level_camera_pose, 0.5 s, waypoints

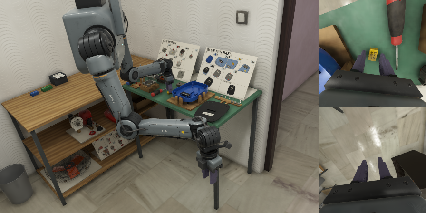R 113 810 773, 0 100 0, 58 0 -82, 32. L -28 902 1763, 0 100 -1, -31 0 95, 40. Base. Camera 933, -6 51 86, 99 11 0
R528703443500600500558500418032 L493726691500600499469500595040 B500500500

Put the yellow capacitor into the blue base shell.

L493728691500600500469500595000
